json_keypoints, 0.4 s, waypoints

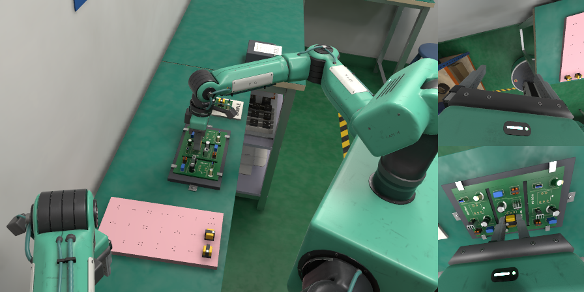R 583 -260 51, 0 0 -100, -37 93 0, 24. L 439 376 223, 0 0 -100, 0 -100 0, 110. Camera 109 632 915, 31 -69 -65, -86 -49 11
{"right": {"points": [583.6, -260.6, 170.8, 591.6, -280.8, 50.7, 575.0, -239.7, 50.8]}, "left": {"points": [439.7, 375.7, 343.4, 439.5, 310.7, 223.4, 439.4, 440.7, 223.4]}}

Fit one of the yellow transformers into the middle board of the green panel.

{"right": {"points": [583.7, -259.5, 163.3, 587.2, -268.5, 43.3, 579.7, -249.9, 43.3]}, "left": {"points": [439.6, 375.5, 343.4, 439.6, 310.5, 223.4, 439.5, 440.5, 223.5]}}
